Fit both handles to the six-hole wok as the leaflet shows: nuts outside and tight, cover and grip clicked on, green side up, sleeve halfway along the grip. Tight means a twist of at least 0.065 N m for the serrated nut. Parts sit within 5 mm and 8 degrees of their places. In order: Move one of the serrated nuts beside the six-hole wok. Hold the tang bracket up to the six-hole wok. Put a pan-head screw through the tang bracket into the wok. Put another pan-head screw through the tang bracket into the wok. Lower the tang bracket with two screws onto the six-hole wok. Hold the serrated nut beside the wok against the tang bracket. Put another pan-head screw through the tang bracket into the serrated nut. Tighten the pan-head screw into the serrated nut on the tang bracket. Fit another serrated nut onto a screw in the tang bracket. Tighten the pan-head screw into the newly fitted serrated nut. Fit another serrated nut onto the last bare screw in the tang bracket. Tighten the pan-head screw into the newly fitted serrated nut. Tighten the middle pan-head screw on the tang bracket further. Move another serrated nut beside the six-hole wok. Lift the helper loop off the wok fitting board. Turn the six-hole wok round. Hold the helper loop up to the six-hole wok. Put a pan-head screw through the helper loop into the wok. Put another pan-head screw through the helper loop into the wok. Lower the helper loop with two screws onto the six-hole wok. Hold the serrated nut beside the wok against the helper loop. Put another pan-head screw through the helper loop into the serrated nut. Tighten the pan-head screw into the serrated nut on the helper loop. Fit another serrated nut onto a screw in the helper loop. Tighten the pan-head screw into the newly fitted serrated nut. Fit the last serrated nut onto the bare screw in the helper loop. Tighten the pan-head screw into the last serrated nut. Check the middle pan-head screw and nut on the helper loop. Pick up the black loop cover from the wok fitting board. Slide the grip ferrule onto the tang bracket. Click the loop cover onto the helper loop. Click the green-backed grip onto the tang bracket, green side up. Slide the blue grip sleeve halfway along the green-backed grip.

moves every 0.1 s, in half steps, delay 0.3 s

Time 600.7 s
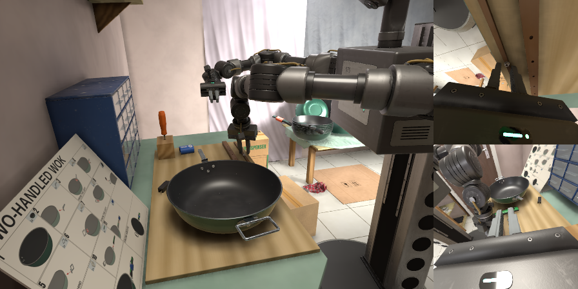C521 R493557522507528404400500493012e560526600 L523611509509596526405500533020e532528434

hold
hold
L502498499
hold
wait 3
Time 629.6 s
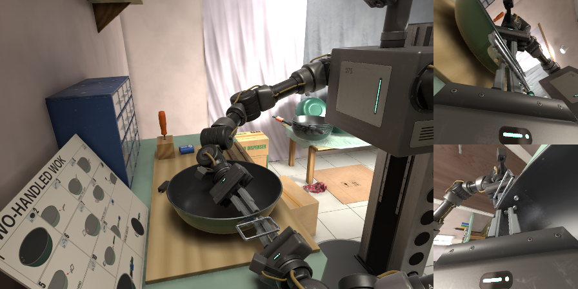C521 R517597383546529416426565482013e523557496 L520599381471491595571431516007e602566314

R500500500447468595500
R500500500447468595500
R500500500446468593500
R500500500446468593500
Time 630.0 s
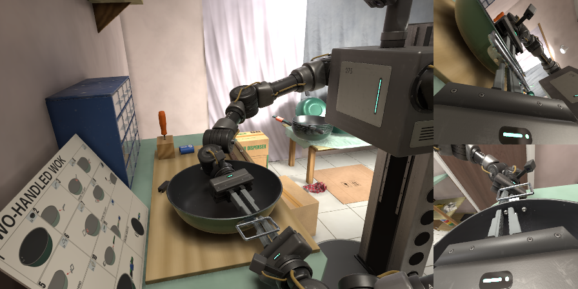C521 R517597384546528416412504453013e521554496 L520599381471491595571431516007e601566314

R498500501444468594500
R498500501446468593500
R500502500451470589500
R503500497468480559500
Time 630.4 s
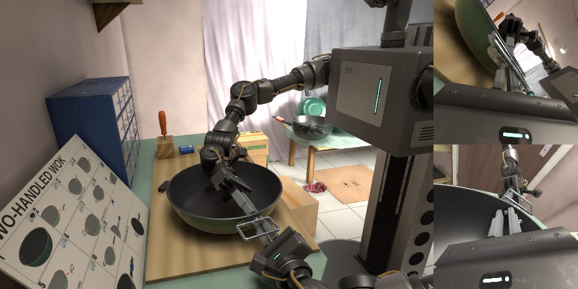C521 R517597384546528416453427450013e521550495 L520599381471491595571431516007e601566314

R504502494487492524500
R504502494
hold
hold
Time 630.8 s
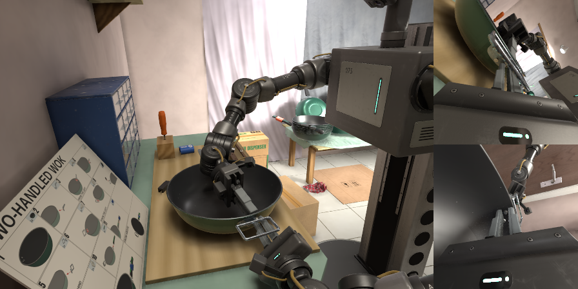C521 R518597383546529416505405470013e522547492 L520599381471492595571431516007e601566314

R500500500500500500487
hold
hold
hold
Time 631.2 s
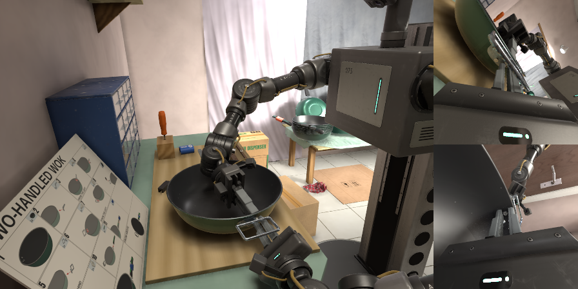C521 R518597383546529416505405470013e522548491 L520599381471492595571431516007e601566314

R500500500503502492500
R500500500522512461500
R500500500540524429500
R500498500553532409500
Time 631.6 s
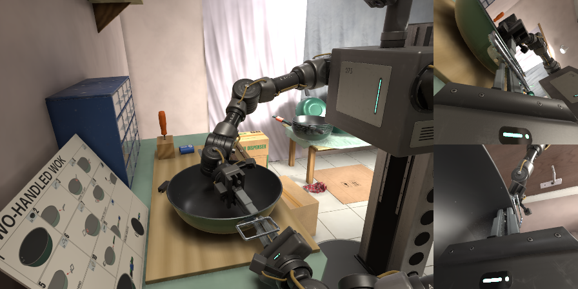C521 R518597383546529416505405470008e522548491 L520599381471491595571431516007e602566314

R501498502553532405500
R501498502552532403500
R500498500551532406500
R500498500552532408500
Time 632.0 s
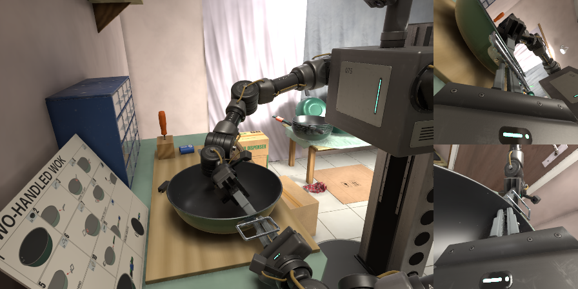C521 R518597383546529416454427450008e522549493 L520599381471491595571431516007e602566314

R500498500553532405500
R500498500553532405500
R500498500553532405500
R500500500553532405500
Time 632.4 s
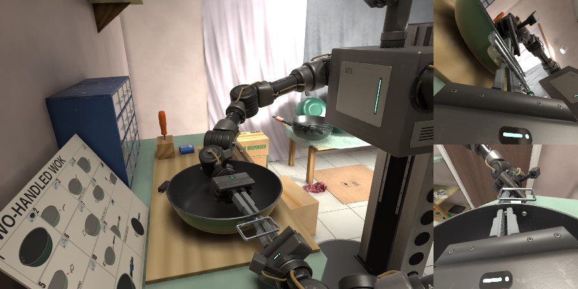C521 R518597383546529416414493450008e522553495 L520599381471491595571431515007e602566314

R500500500553534405500
R500498500553534405500
R500498500553532405500
R500498500553532405500
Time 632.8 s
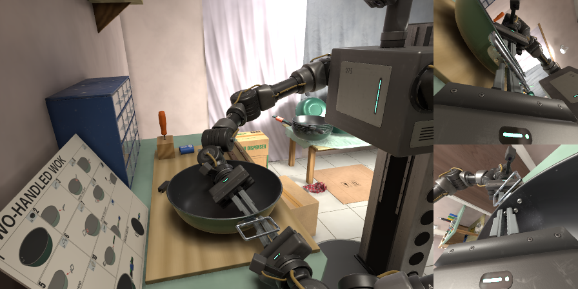C521 R518597383546528416426564481008e523557495 L520599381471491595571431516007e602566314

R500498500547530412500
R501498502530520442500
R501498502511506477500
hold
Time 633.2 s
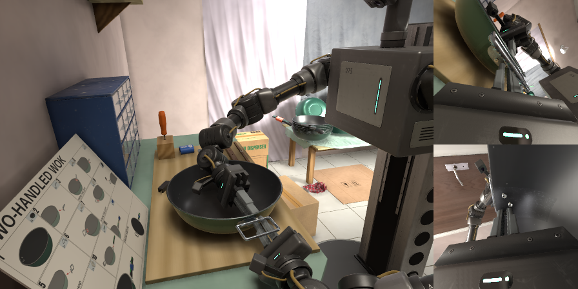C521 R518597383546529416475595519008e524560494 L520599381471491595571431516007e602566314

hold
R500498500499500498510
R500498500499500498505
L500500500
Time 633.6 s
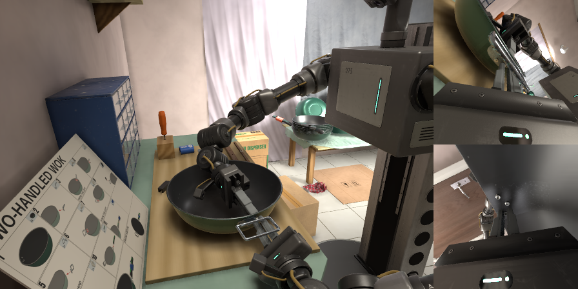C521 R518597383546529416502594533008e525561493 L520599381471492595571431516007e601566314

hold
L500500500
R498500505
R497498508496498506500
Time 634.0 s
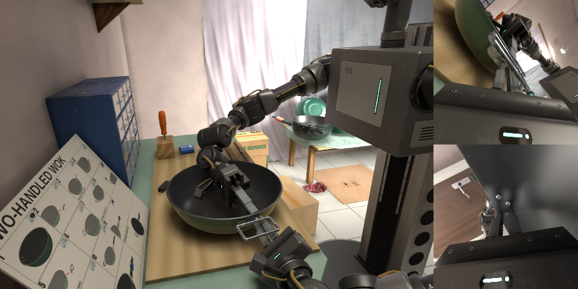C521 R518597383546528416502594533013e525561492 L520599381471492595571431516007e601566314

R496498506478488539500
R499498503458476572500
R500500500448470592500
R500500500447468595500
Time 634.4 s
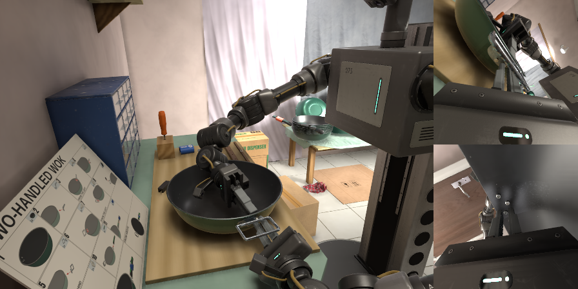C521 R517597384546528416498595531013e525561493 L520599381471492595571431516007e601566314

R500500500447468595500
R500498500447468595500
R501500502446468593500
R501500502446468593500
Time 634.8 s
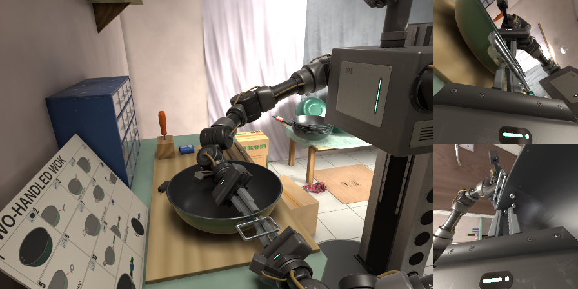C521 R517597384546528416444583498013e523558496 L520599381471492595571431516007e602566314

R500500500446468593500
R500498500445468596500
R500500500445468596500
R500500500446468593500
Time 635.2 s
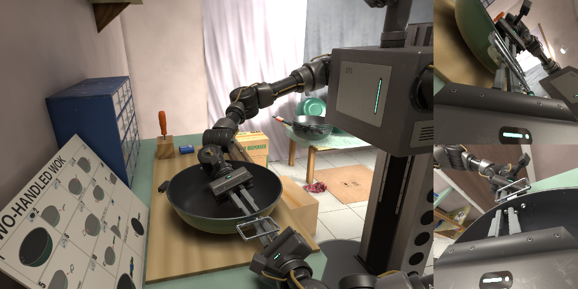C521 R517597384546528416411515456013e522554497 L520599381471492595571431516007e602566314

R500500500447468595500
R500500500445468596500
R498500501445468596500
R500502500450470587500
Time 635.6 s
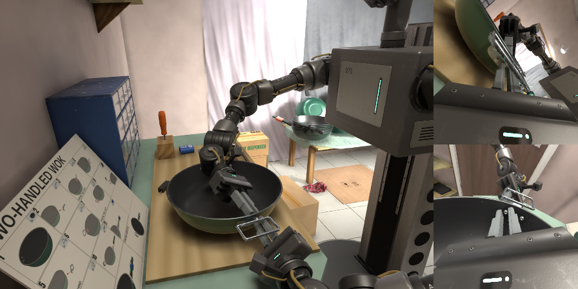C521 R517597384546528416439442447013e521551495 L520599381471492595571431516007e602566314

R503500497469480556500
R506502493487492524500
hold
hold
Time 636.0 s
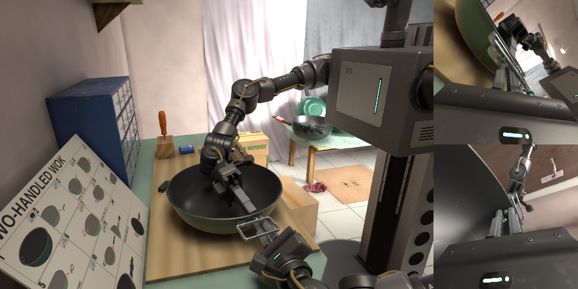C521 R517597384546528416500405468013e521548493 L520599381471492595571431516007e602566314

hold
R500500500502500499487
hold
R500500500500500500500
hold
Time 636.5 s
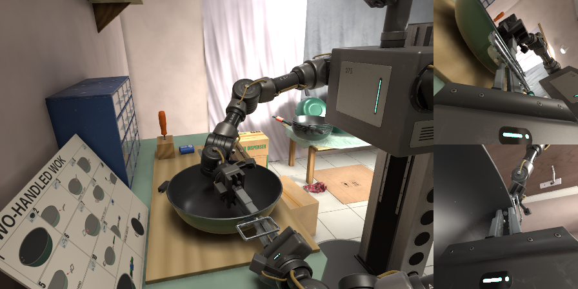C521 R518597383546528416505405471013e522548491 L520599381471492595571431516007e602566314

R501498502510506480500
R500500500531518444500
R500500500547528416500
R500498500553532405500
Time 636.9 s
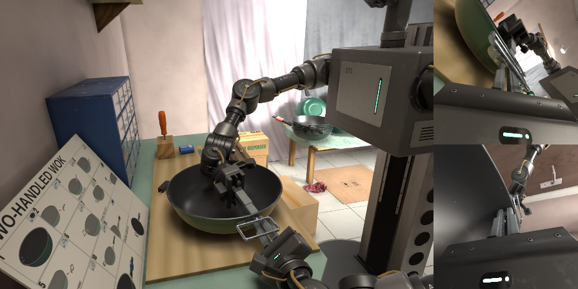C521 R518597383546528416505405470008e522548491 L520599381471492595571431516007e602566314

R501498502555534404500
R501498502553534405500
R500498500553532405500
R500498500553532405500
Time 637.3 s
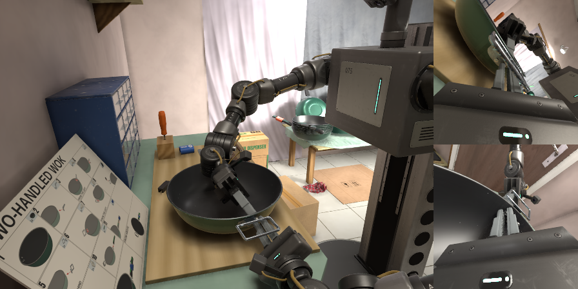C521 R518597383546529416454426450008e522550493 L520599381471492595571431516007e602566314

R500498500553532405500
R500500500553534405500
R500500500553534405500
R500498500552532403500
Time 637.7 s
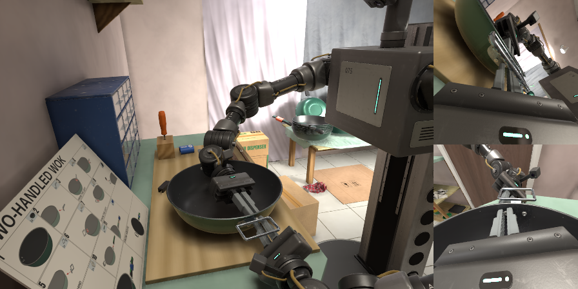C521 R518597383546529416414493450008e522553495 L520599381471492595571431516007e602566314

R500498500552532403500
R500498500553532405500
R500498500553532405500
R500498500553532405500
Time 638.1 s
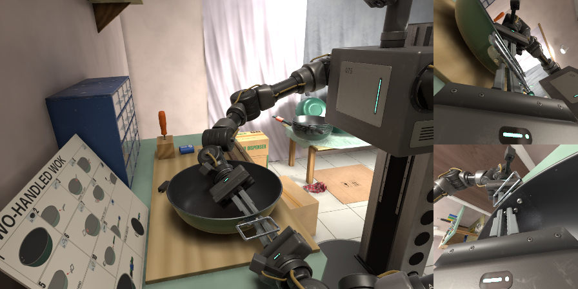C521 R518597383546528416426564481008e523557495 L520599381471492595571431516007e602566314

R501498502541524426500
R501498502522512461500
hold
hold
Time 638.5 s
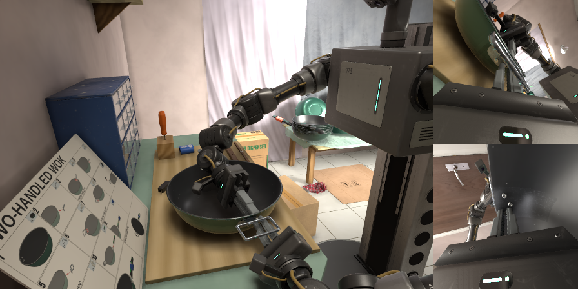C521 R518597383546528416484596523008e525561493 L520599381471492595571431516007e602566313

hold
hold
R500498500498500501510
R500498500498500501505
hold
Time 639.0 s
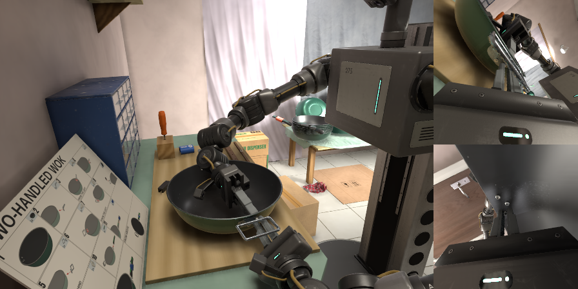C521 R518597383546529416502594533008e525561493 L520599381471492595571431516007e601566313

hold
hold
R498500505
R497498508498498505500
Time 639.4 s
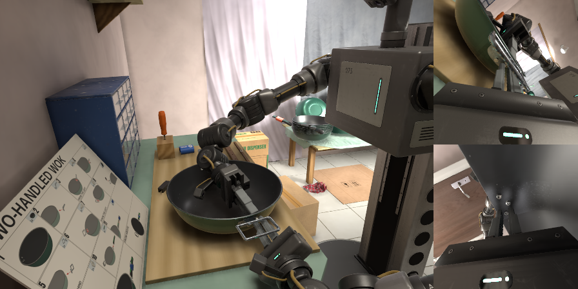C521 R518597383546528416501595533013e525561493 L520599381471492595571431516007e602566314

R496498506479488536500
R498498501458476572500
R500500500447470591500
R501500502446468593500
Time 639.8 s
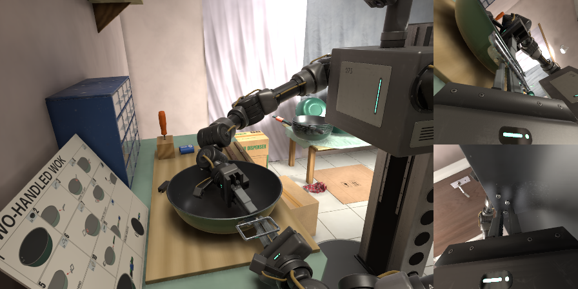C521 R517597384546529416498595531013e525561494 L520599381471492595571431516007e602566314

R499500503447468595500
R498498501447468595500
R500500500447468595500
R502500499446468593500
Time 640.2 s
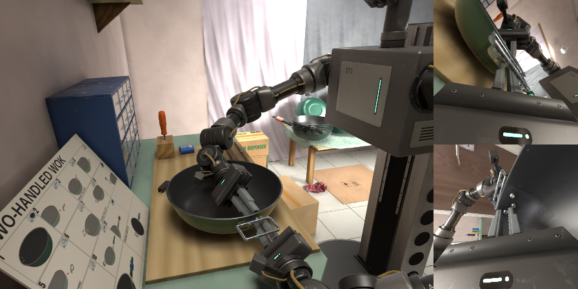C521 R517597384546528416438578492013e523558496 L520599381471492595571431516007e602566314

R500500500444468594500
R500498500445468596500
R500500500445468596500
R500500500447468595500
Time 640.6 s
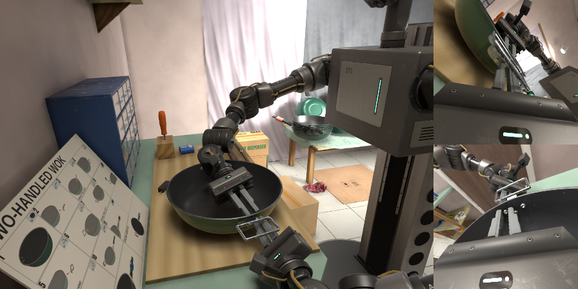C521 R517597384546528416411514456013e522554496 L520599381471492595571431516007e602566314

R500500500446468593500
R500498500446468593500
R501500502447468595500
R500500500451470589500
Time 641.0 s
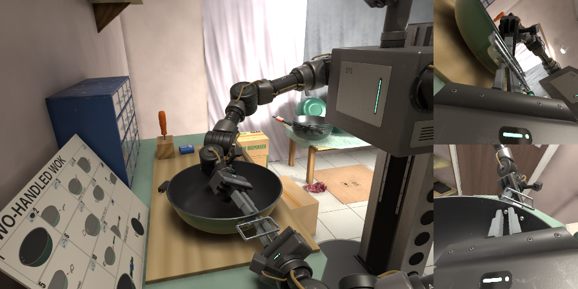C521 R517597384546529416439441447013e521551495 L520599381471492595571431516007e602566314

R503500497467480557500
R504502494
hold
R501502497
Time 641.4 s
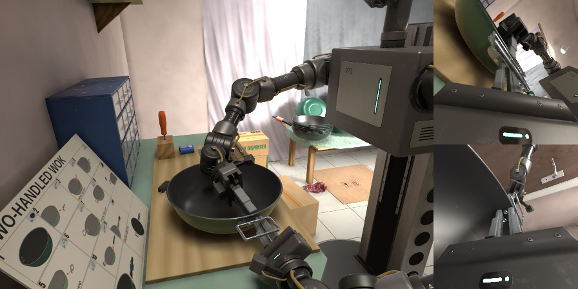C521 R517597384546529416500405468013e521547492 L520599381471492595571431516007e602566314

R500500500500500500500
R500500500500500500487
hold
hold
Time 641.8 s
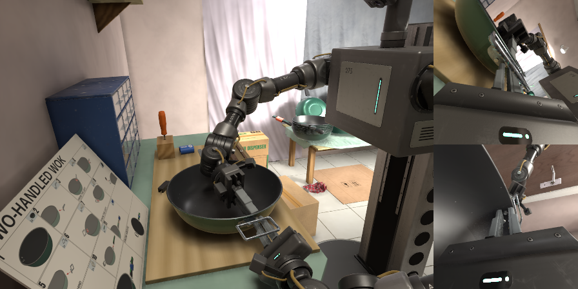C521 R518597383546528416504405470013e522548491 L520599381471492595571431516007e602566314

hold
R500500500510506480500
R502500499532518445500
R502500499547528416500
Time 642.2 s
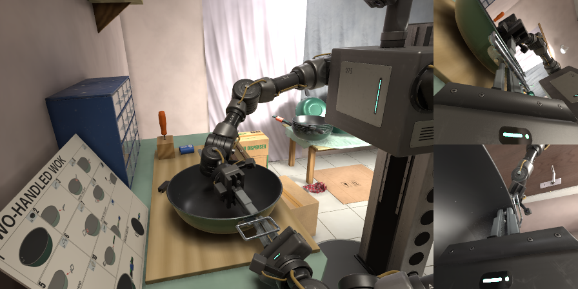C521 R518597383546528416504405470007e522548491 L520599381471492595571431516007e602566314

R502498499554532407500
R500498500553534405500
R500498500551532406500
R500498500551532406500
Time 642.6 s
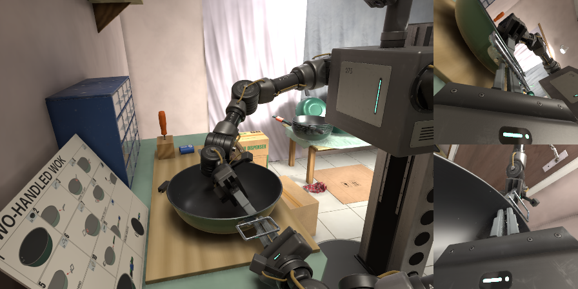C521 R518597383546529416471416455007e522549492 L520599381471492595571431516007e602566313

R500498500553532405500
R500498500553534405500
R500498500553534405500
R500498500553534405500
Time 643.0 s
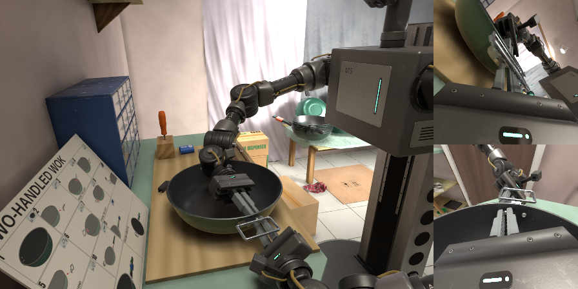C521 R518597383547529416416484448007e522552495 L520599381471492595571431516007e602566313

R500498500551532406500
R500500500553532405500
R500498500553532405500 L501500502
R500498500553532405500
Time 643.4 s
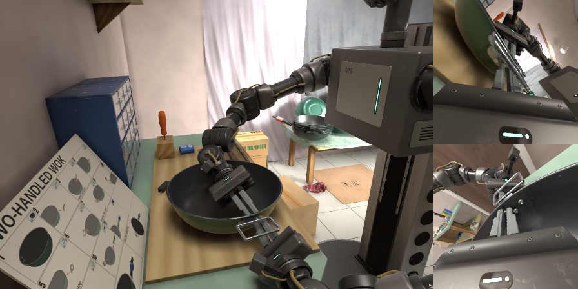C521 R518597383546529416421557476007e522556496 L520599381471492595571431516007e602566314

R500500500551532406500
R499500498542526423500
R500500500522514461500
hold
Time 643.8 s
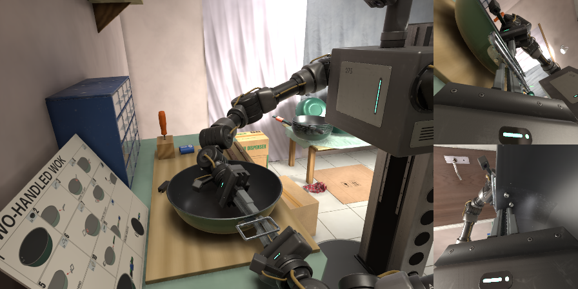C521 R518597383546529416466593513007e524560494 L520599381471492595571431516007e602566313

hold
R500498500500500500510
R500498500500500500505
hold
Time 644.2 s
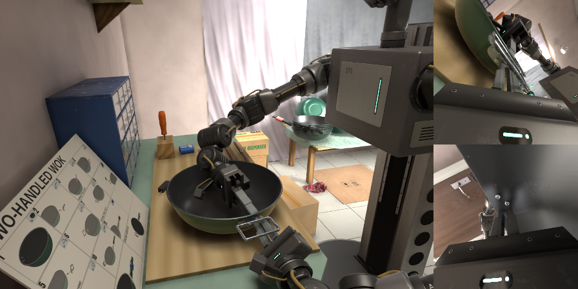C521 R518597383546528416502594533007e525561493 L520599381471492595571431516007e602566313

hold
R500500500
R497500503
R496498506496498506500
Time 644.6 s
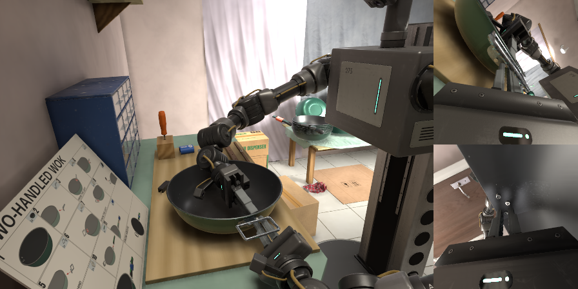C521 R518597383546528416502594533012e525561493 L520599381471492595571431516007e602566313

R496498506479488536500
R499498503460476571500
R500500500449470590500
R500500500445468596500
R501500502445468596500
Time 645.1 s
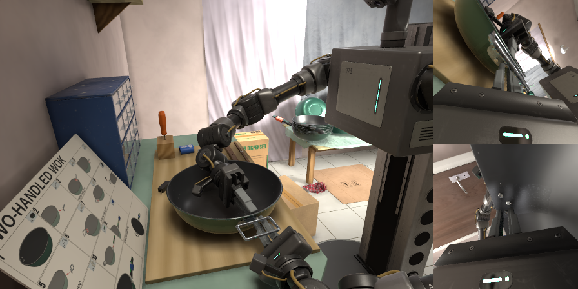C521 R517597384546528416485596524012e524561494 L520599381471492595571431516007e602566313

R501498502446468593500
R501500502446468593500
R500500500447468595500
R500500500447468595500
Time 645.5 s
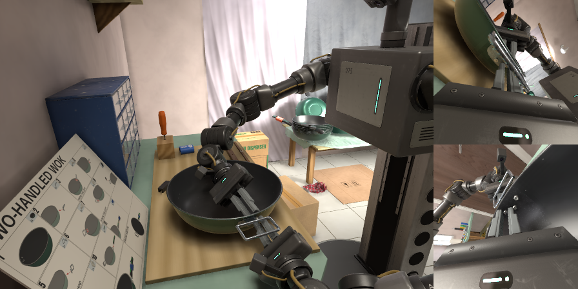C521 R517597384546529416426565482012e522557496 L520599381471492595571431516007e602566313

R500498500445468596500
R500500500446468593500
R500500500445468596500
R500500500446468593500
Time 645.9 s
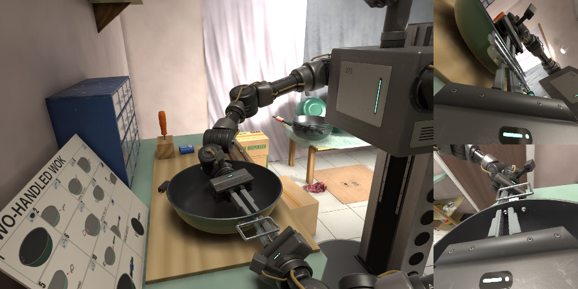C521 R517597384546529416413495451012e521553496 L520599381471492595571431516007e602566313

R500500500447466595500
R500500500447468595500
R500500500450470587500
R502500499467480557500
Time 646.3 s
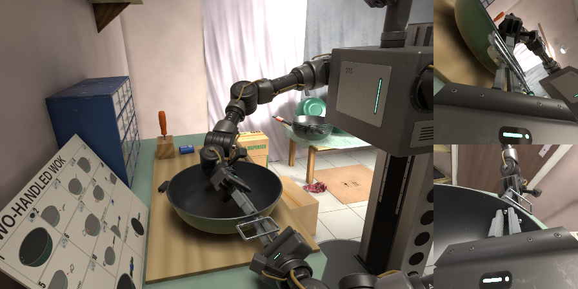C521 R517597384546528416453427450012e521550495 L520599381471492595571431516007e602566313

R504502494
hold
hold
hold
